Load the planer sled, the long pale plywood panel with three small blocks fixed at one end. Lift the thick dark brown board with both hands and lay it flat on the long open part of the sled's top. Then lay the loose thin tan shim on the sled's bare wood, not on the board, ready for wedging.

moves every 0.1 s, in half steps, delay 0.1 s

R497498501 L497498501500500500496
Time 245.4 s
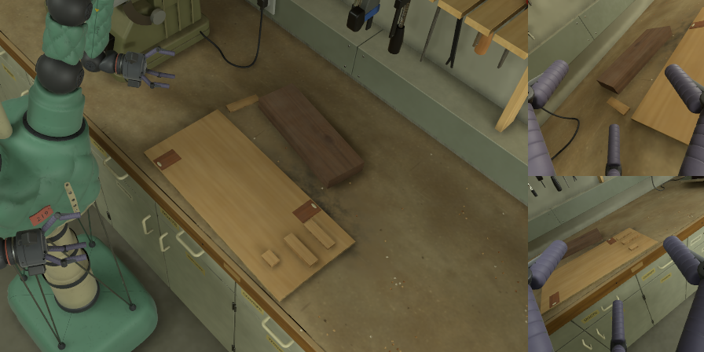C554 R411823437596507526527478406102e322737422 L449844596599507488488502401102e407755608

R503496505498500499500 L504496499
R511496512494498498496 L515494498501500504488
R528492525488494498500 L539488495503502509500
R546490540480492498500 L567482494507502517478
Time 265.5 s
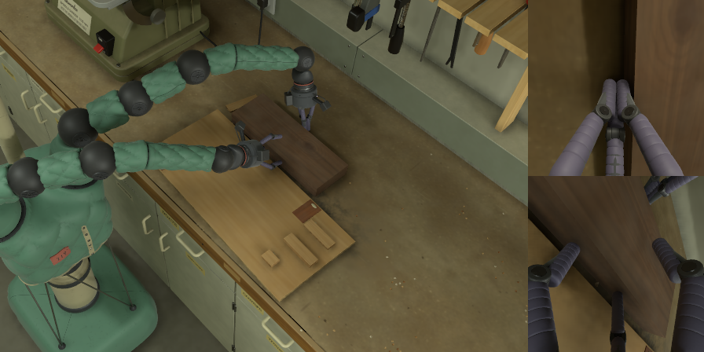C554 R528890560567549556533413537084e407833502 L555894586512593465465471411002e465823581

R517454520506502487500 L475492471
R517450520 L473482471
R515450519 L473470471
R513446519 L473458473
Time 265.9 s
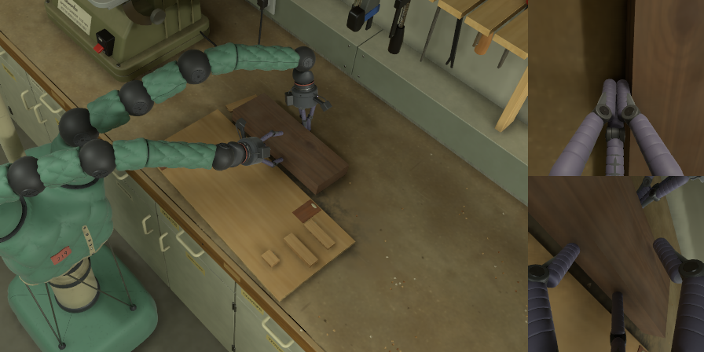C554 R529886560567548556532413537086e406831502 L556893586512593465465471411002e464822581

R513442519 L472452475491508508500
R513444519 L472454475
R513450519 L474458475
R513458519 L474466475
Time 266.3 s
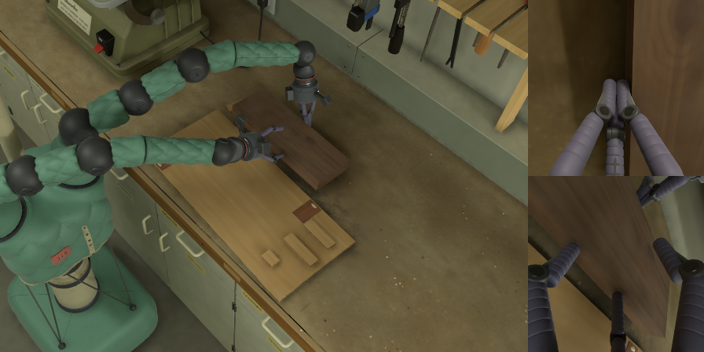C554 R529880560567548556531412537086e405828502 L555887586512593465464471411002e464821580

R513464519 L474472475
R513472519507502492504
hold
R513480519
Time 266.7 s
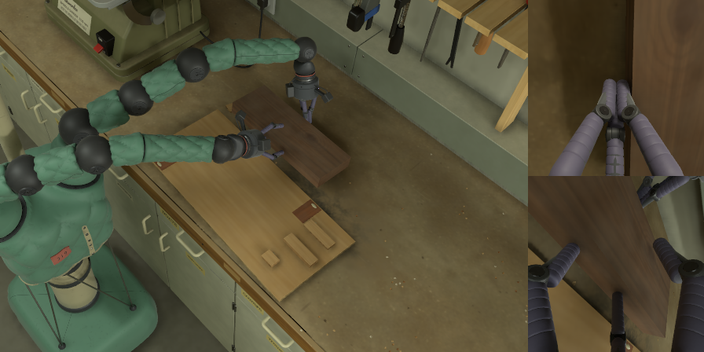C554 R529877560567548557531412537086e405827502 L555884586512593465464471411002e464820580

hold
hold
hold
hold
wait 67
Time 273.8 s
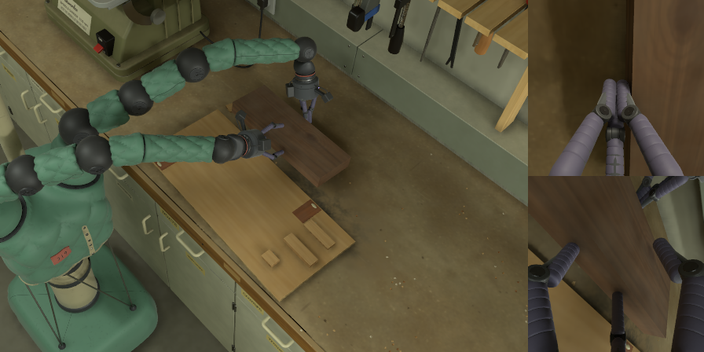C554 R529877560567548557532412536085e405827502 L555884586512593465464471411002e464820580

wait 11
R509488518 L470490470
R502490513 L465490466
R492490504 L454490459
R482486497 L443490449
R470482489 L429492438
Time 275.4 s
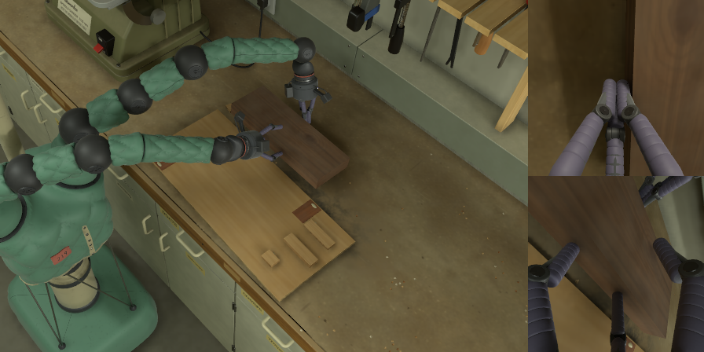C554 R527879559568548556532412536085e404822500 L554884585512593465464471411002e461814580

R460480481 L419492431
R449478474 L409492423491508510500
R446476471 L403494420
R445478468e478456470 L402494419490508512500
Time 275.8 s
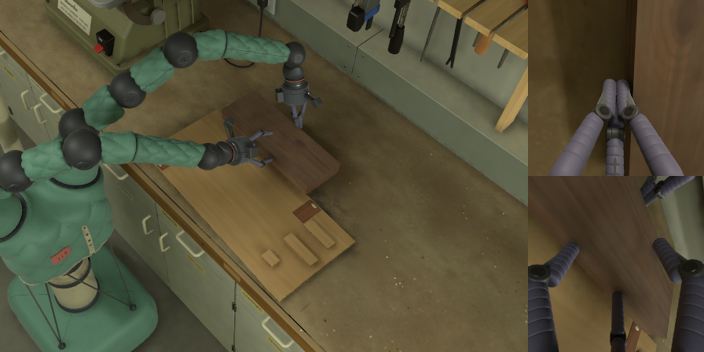C554 R517879552568548556532412536085e398810493 L544884577512593465464471411002e453800578

R445478468507500490500 L400496417492508512500
R446478466 L400496417
R446478466 L400496417
R446476466 L398494418490508512500
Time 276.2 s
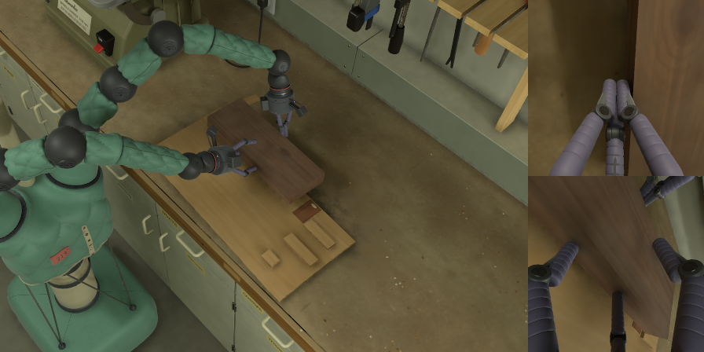C554 R505879542569547555532412535085e391800486 L532884568512593465463471411002e444789575

R447478467505500491500 L400494419
R451480470 L401498421
R456484472505500489500 L406502425493508510500
R474498483507498490490 L421518438
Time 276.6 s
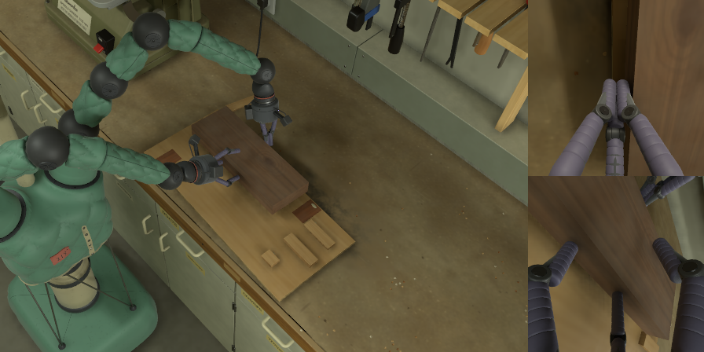C554 R493878533569547554533412535085e384793480 L520883558511593465463471412002e436782573

R492512498 L438532451492508512500
R509518511507498490500 L454540465
R519514519 L465538472
R523502522505498489496 L466528475
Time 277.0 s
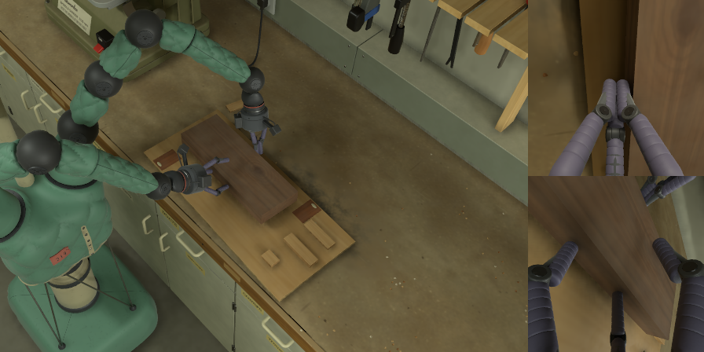C554 R487884529570547554533412535082e383795477 L515888554511593465462471412002e436782572

R523492522 L464520474
R521492521 L464516474
R521492521507498490500 L466516475
R521492521
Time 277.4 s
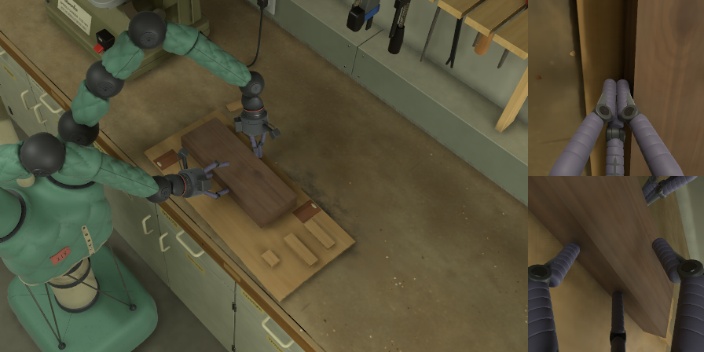C554 R487887529569548554533412535085e384796477 L515891554510593465462471412002e437782572

hold
R521484521505498491500
R521484521505498491504
hold
hold
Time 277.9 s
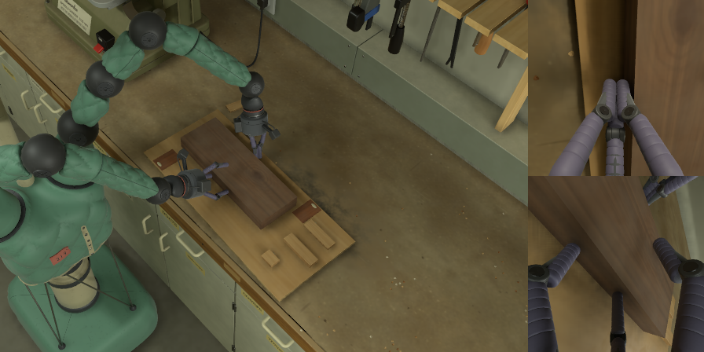C554 R487887529570547554532412535085e385797477 L515891554510593464462470412002e437783572

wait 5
R516488517504498493508 L474508482496506507500
R510494514503498497510 L479506485498504506500
R505496510501500498500 L485502489499502504500
R503500505501500498507 L489500495499502502500
R499502502501500498500 L494496498500502500500
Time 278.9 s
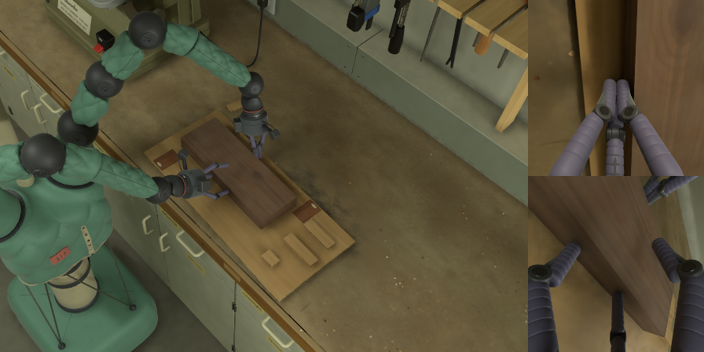C554 R487887529569548554533413536086e385797478 L515891554511593465462471412002e437783572

R490502493500500500500 L501494503501500498500
R479500485 L510492509
R469494478 L517490518501500498522
R462490467500502500500 L525488527501500498500
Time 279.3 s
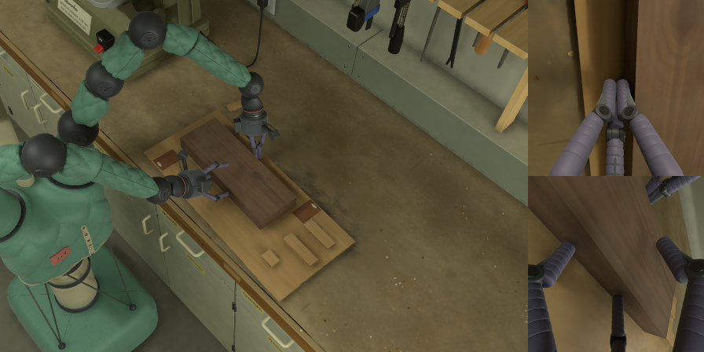C554 R486888528569548553533413536092e384796477 L516891555511593465462471412002e438783573

R455486457499506504500 L525488535503498499529
R449480440500514508500 L512488548506496495500
R442476423498520514500 L495488563511494493533
R437472411497526516500 L478484577516492490500
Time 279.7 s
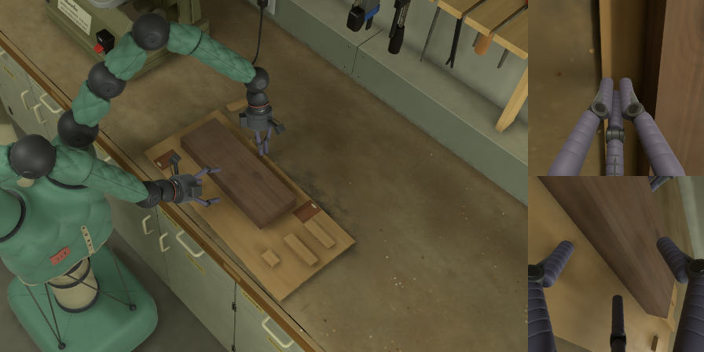C554 R480886522570550551536413535092e379792473 L519890560512593466462472412017e439784574

R437468407497530518500 L468482584518490489508
R435468405496532520500 L463482587521488488500
R438468403496532520500e427450471 L462484589521488488506
R436470403496532520500e429452472 L462484589523488488500
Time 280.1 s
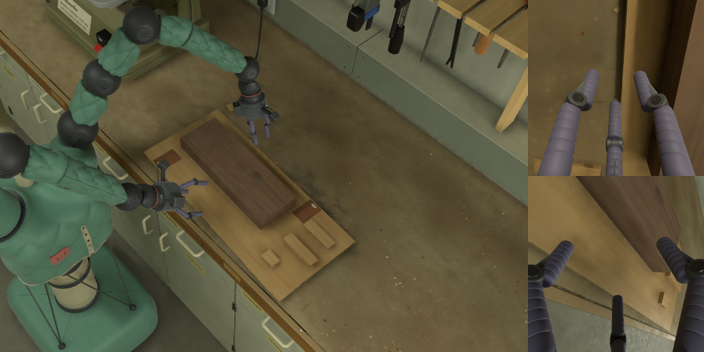C554 R470882506572557539549418529092e367784467 L515888573519595475466483408043e432780575

R436470403496532520496 L463484591523490488506
R435468405496532520500 L463482591523490488500
R435466405496532520494 L461482591521490488506
R436466403496532520500 L461482591521488488500
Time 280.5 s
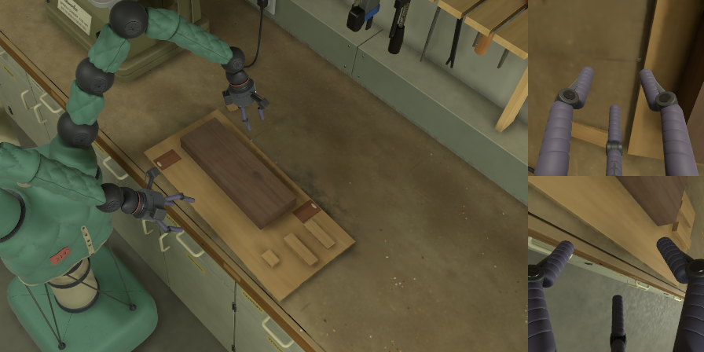C554 R458877488571567522564426519092e350775462 L509885590528595490472499404057e423775576

R436466403495532522493 L462484589520488489505
R436466403495532522500 L463484585520488489500
R439466408496530520500 L467484580519490491503
R444470418497528518500 L470486568516492490500
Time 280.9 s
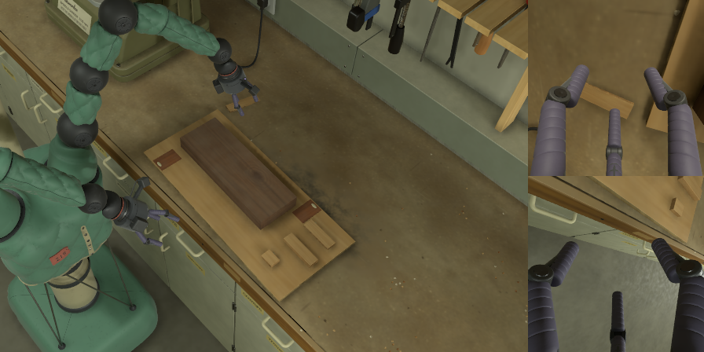C554 R448872472565575509575434508083e339770459 L503883605535594503479511403068e417772575

R452472431498524514497 L476486556513494493500
R465480449497518510500 L481490540510494495500
R477484466498512508500 L488492526
R487492481 L491496514
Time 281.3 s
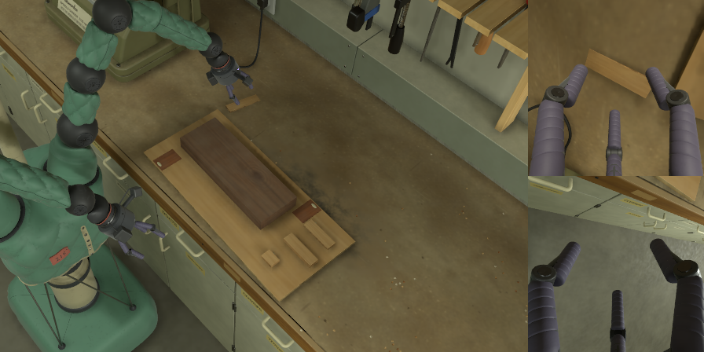C554 R441868461560580499580440498080e332769458 L500882614538592511483519403069e415771575

L494496506503500499500
hold
hold
hold
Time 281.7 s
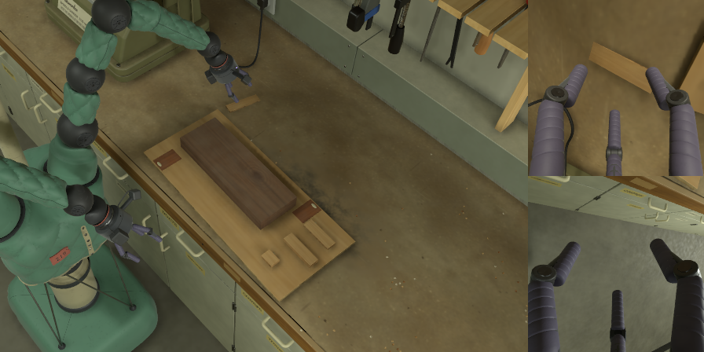C554 R440867459559581498581441497080e332769458 L499882615539591513483520404069e415771575

hold
L498496499
hold
R498496499
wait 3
L499504502500498500500
L501512503500496500500
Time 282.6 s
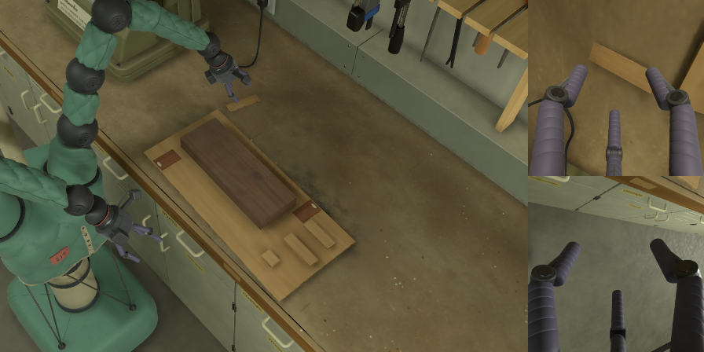C554 R440867459559581498581441497080e332769458 L499881615539591513483520404069e415771575

L505530504501492498500
L507544504501488498500
L508554507501488498500
L506554506501490498500
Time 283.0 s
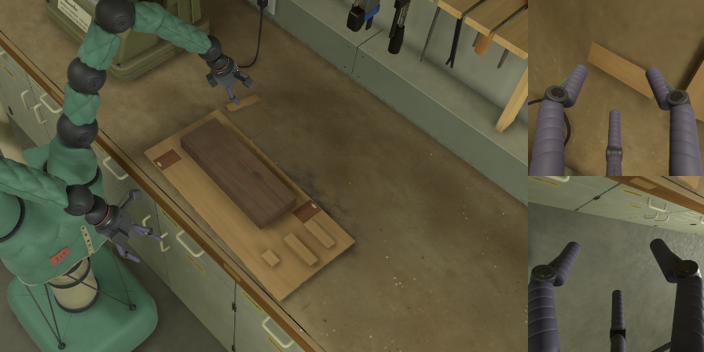C554 R440867459559581498581441497080e332769458 L500887616538591515488521403069e419774577

L503546505501492498500
L499536502
L499524502501498498500
L497516501
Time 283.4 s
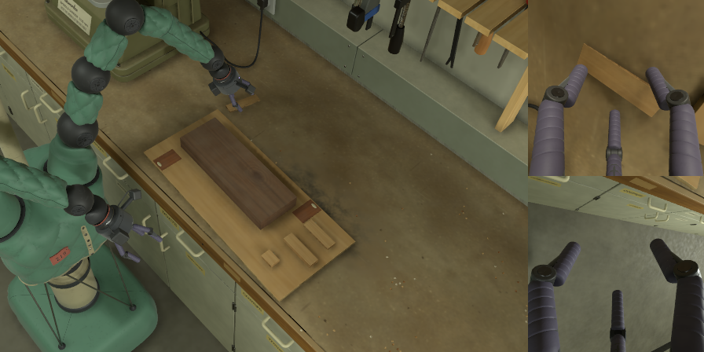C554 R440867459559581498581441497080e332769458 L501895617538591517492521402069e424777579

L497508501
hold
hold
L497506501500500500490
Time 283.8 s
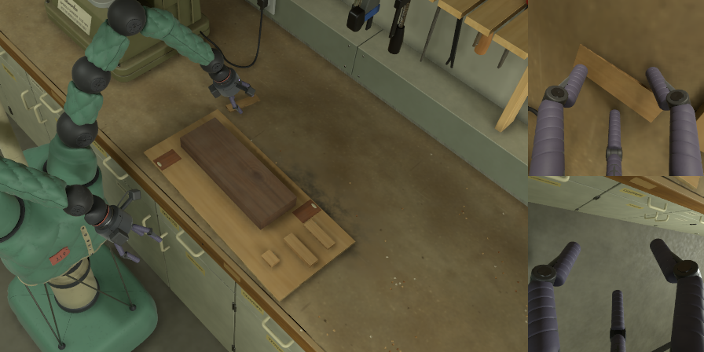C554 R440867459559581498581441497080e332769458 L502896617539591517493521403069e424778580

L497506501500500500490
L497506501500500500490
hold
hold
L498506499501500498466
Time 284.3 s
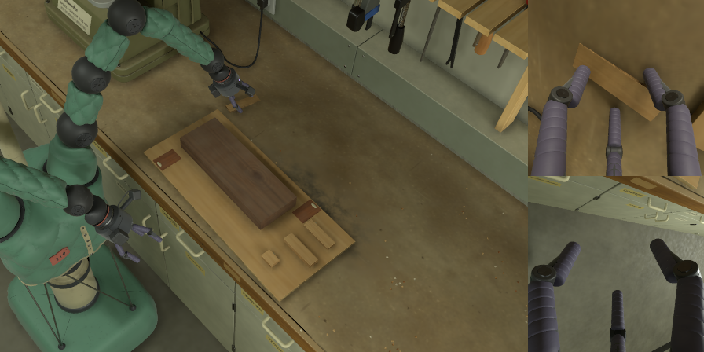C554 R440867459559581498581441497080e332769458 L501896617538591516493521402060e424778580

hold
hold
hold
hold
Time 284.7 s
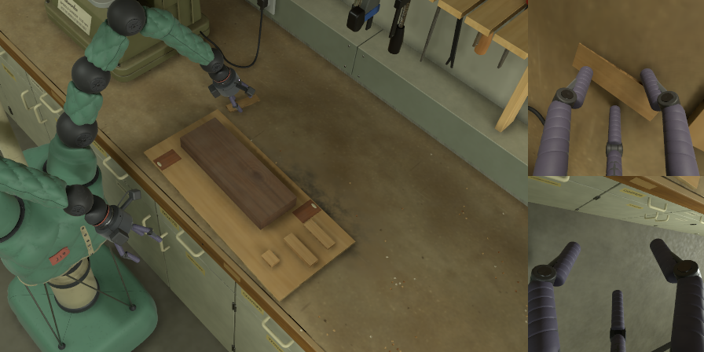C554 R440867459559581498581441497080e332769458 L501896617538591517493521402043e424778580

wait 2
L500504500
L500494500
L498482499
L494458498
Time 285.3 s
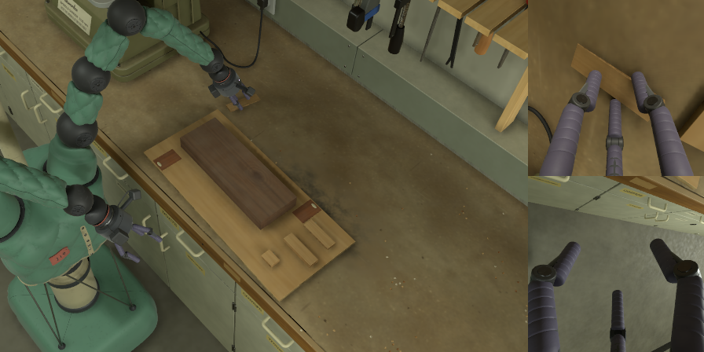C554 R440867459559581498581441497080e332769458 L501896617539591517493521403038e424778580

L487434496
L479418493
L477416493
L481430494
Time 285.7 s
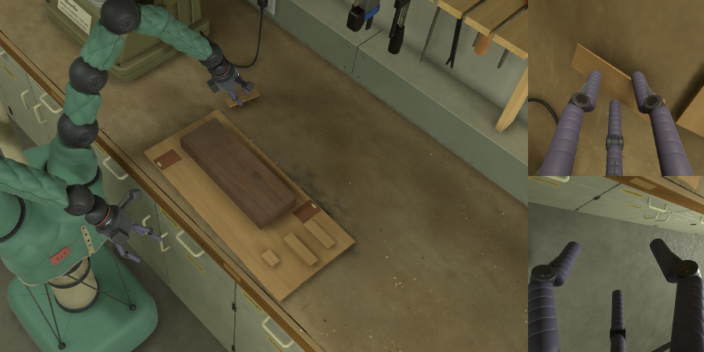C554 R440867459559581498581441497080e332769458 L500886616539590517493521403038e416772575

L485448495
L490470497
hold
hold
